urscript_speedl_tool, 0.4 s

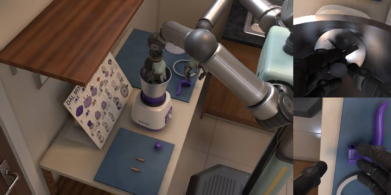R 312 1199 1255, 0 100 1, -99 0 13, 41, tips 0 -30 145, 23 29 147, 0 29 147, -23 29 146. L 80 1046 1046, 1 100 0, -96 0 29, 20, tips 0 15 144, 23 -8 144, 0 -23 147, -23 -6 144. Base. Camera 1291, 3 74 67, 100 -5 0

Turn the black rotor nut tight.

speedl(in_tool([0.000, 0.000, 0.000, 0.00, 0.00, 0.00]), a=5) # right
rq_move(171) # right
set_thumb([0.000, 0.000, 0.000]) # right
set_index([0.000, 0.000, 0.000]) # right
set_middle([0.000, 0.000, 0.000]) # right
set_ring([0.000, 0.000, 0.000]) # right
speedl(in_tool([-0.003, 0.000, 0.003, -0.01, -0.01, 0.64]), a=5) # left
rq_move(243) # left
set_thumb([0.000, 0.000, 0.000]) # left
set_index([0.000, 0.000, 0.000]) # left
set_middle([0.000, 0.000, 0.000]) # left
set_ring([0.000, 0.000, 0.000]) # left
set_base([0.000, 0.000, 0.000])
